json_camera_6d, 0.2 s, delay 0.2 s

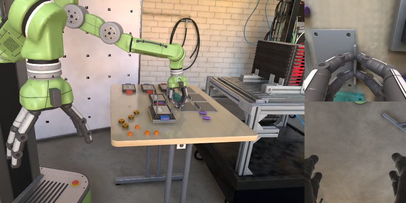R -213 92 485, -5 94 33, 74 -19 65, 126, tips 18 -74 147, 18 74 147, -18 74 147, -18 -74 147. L 129 12 1138, 8 93 35, -99 12 -9, 0, tips 19 6 147, 18 -8 147, -18 -7 146, -18 7 146. Base. Camera 1099, 5 -94 -33
{"right": {"position": [-0.213, 0.092, 0.485], "rotation": [-0.676, -0.278, 0.682, 0.735, -0.187, 0.652], "gripper": 0.126, "thumb": [0.018, -0.074, 0.147], "index": [0.018, 0.074, 0.147], "middle": [-0.018, 0.074, 0.147], "ring": [-0.018, -0.074, 0.147]}, "left": {"position": [0.129, 0.012, 1.138], "rotation": [0.124, 0.335, -0.934, -0.989, 0.120, -0.089], "gripper": 0.000, "thumb": [0.019, 0.006, 0.147], "index": [0.018, -0.008, 0.147], "middle": [-0.018, -0.007, 0.146], "ring": [-0.018, 0.007, 0.146]}, "base": [0.000, 0.000, 0.000]}

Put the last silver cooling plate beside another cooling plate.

{"right": {"position": [-0.213, 0.092, 0.485], "rotation": [-0.676, -0.278, 0.683, 0.735, -0.188, 0.651], "gripper": 0.126, "thumb": [0.018, -0.074, 0.147], "index": [0.018, 0.074, 0.147], "middle": [-0.018, 0.074, 0.147], "ring": [-0.018, -0.074, 0.147]}, "left": {"position": [0.129, 0.005, 1.135], "rotation": [0.124, 0.333, -0.935, -0.989, 0.119, -0.088], "gripper": 0.004, "thumb": [0.019, 0.010, 0.146], "index": [0.018, -0.011, 0.146], "middle": [-0.018, -0.010, 0.146], "ring": [-0.018, 0.010, 0.145]}, "base": [0.000, 0.000, 0.000]}
